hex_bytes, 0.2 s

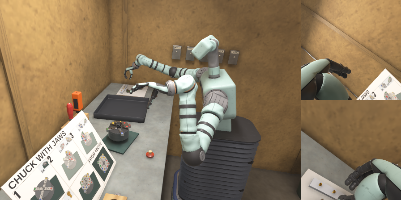R -158 537 1613, -7 100 -1, -92 -6 39, 20, tips 13 23 105, 17 56 105, 4 56 105. L -22 337 745, -67 71 -22, 71 70 7, 81, tips 13 10 103, 18 -89 104, 3 -90 105. Base. Camera 678, 2 41 91, 100 -6 0

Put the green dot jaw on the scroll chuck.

78A844A0B8A97C7819C07800800800800800800800800800800800800800800800000800800800800800800800800800800800800
